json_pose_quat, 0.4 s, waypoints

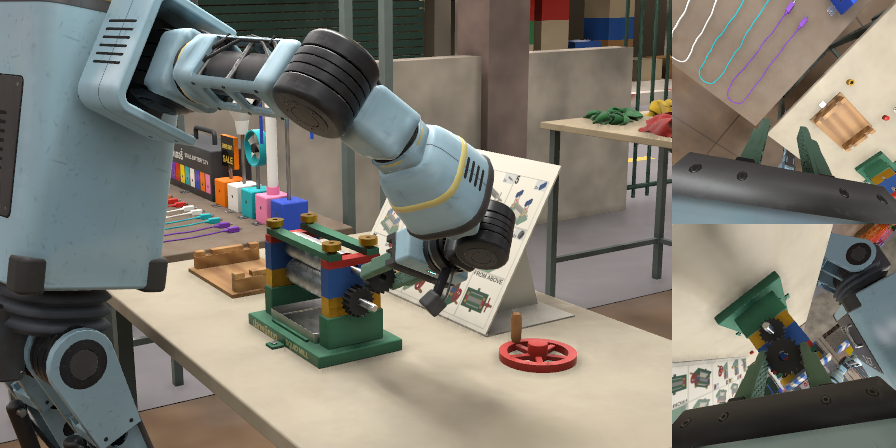R 225 -457 146, 0 90 -44, -87 22 43, 43. L 400 361 319, 0 0 -100, 26 -96 0, 38. Base. Camera -761 -1410 544, 67 71 -23, 73 -69 -2
{"right": {"position": [0.225, -0.457, 0.146], "rotation": [0.268, -0.430, 0.733, 0.454], "gripper": 0.043}, "left": {"position": [0.400, 0.361, 0.319], "rotation": [0.002, 0.991, 0.133, -0.002], "gripper": 0.038}, "base": [0.000, 0.000, 0.000]}

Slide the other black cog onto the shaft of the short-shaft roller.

{"right": {"position": [0.224, -0.454, 0.144], "rotation": [0.258, -0.424, 0.734, 0.463], "gripper": 0.033}}
